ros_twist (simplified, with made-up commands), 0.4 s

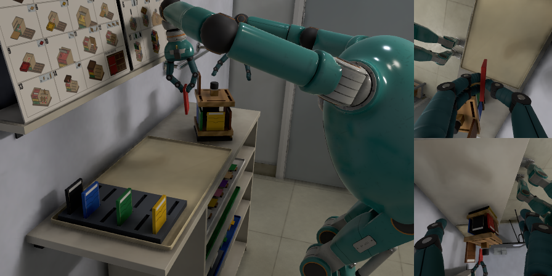R 619 -221 173, -14 55 -82, -97 -23 1, 126, tips 0 -75 146, 12 74 147, -12 74 147. L 551 230 238, -17 -5 -98, 86 47 -18, 3, tips 0 10 145, 12 -10 146, -12 -10 146. Base. Camera -140 1273 611, 46 -79 -40, -86 -51 3

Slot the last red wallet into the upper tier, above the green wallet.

right_twist: {linear: {x: 0.000, y: 0.000, z: 0.000}, angular: {x: 0.00, y: 0.00, z: 0.00}}
right_gripper: {position: 0.126}
right_thumb: {thumb_x: 0.000, thumb_y: 0.000, thumb_z: 0.000}
right_index: {index_x: 0.000, index_y: 0.000, index_z: 0.000}
right_middle: {middle_x: 0.000, middle_y: 0.000, middle_z: 0.000}
left_twist: {linear: {x: 0.060, y: -0.268, z: 0.033}, angular: {x: 0.04, y: -0.19, z: 0.29}}
left_gripper: {position: 0.000}
left_thumb: {thumb_x: 0.000, thumb_y: 0.000, thumb_z: 0.000}
left_index: {index_x: 0.000, index_y: 0.000, index_z: 0.000}
left_middle: {middle_x: 0.000, middle_y: 0.000, middle_z: 0.000}
cmd_vel: {linear: {x: 0.000, y: 0.000}, angular: {z: 0.000}}
